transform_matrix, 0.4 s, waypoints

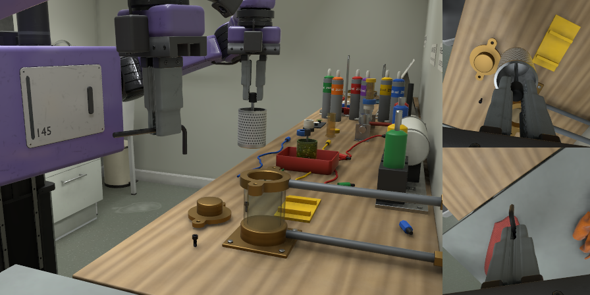R 538 -221 240, 1 2 -100, 96 -29 1, 4. L 467 154 236, -1 0 -100, 93 36 -1, 15. Base. Camera 833 -613 323, -48 85 -22, 87 50 0
right matrix: 0.290 0.957 0.014 0.538 0.957 -0.290 0.020 -0.221 0.023 0.008 -1.000 0.240; gripper: 0.004
left matrix: -0.363 0.932 -0.008 0.467 0.932 0.363 -0.003 0.154 0.000 -0.008 -1.000 0.236; gripper: 0.015
base: 0.000 0.000 0.000

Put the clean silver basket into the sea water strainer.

right matrix: 0.290 0.957 0.013 0.538 0.957 -0.290 0.021 -0.222 0.024 0.007 -1.000 0.239; gripper: 0.000
left matrix: -0.363 0.932 0.000 0.547 0.932 0.363 -0.006 0.038 -0.006 -0.002 -1.000 0.229; gripper: 0.000
